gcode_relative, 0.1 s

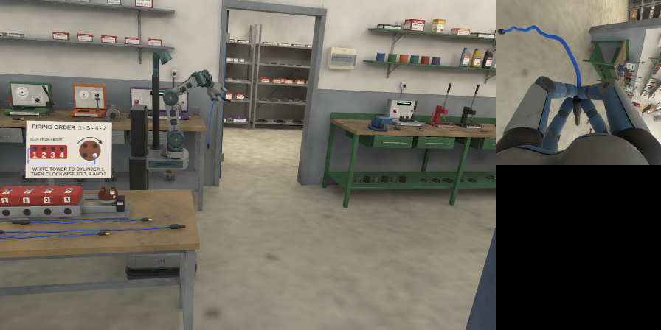R 401 63 502, 55 56 -62, 81 -19 55, 12, tips 0 -15 153, 10 0 152, 0 17 154, -22 0 156. Base. Camera 146 -2616 870, 17 94 -30, 99 -15 7

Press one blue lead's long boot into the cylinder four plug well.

G91 G1 X0.0 Y0.0 Z0.0 A0.0 B0.0 C0.0 S0.0
M100 (base) 3.3 0.0 0.0
